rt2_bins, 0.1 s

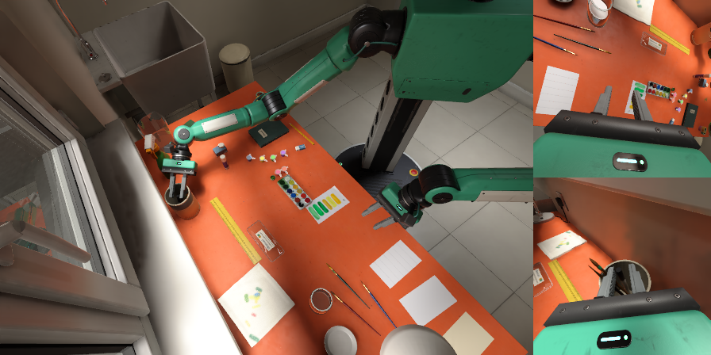R 544 -811 142, 92 8 -39, 14 -98 14, 25. L 555 -172 205, 15 -51 -85, -58 -74 34, 38. Camera 904 -344 970, -49 -18 -85, -20 98 -8

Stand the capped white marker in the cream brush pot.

0 119 127 137 128 128 128 151 128 128 128 128 128 128 167
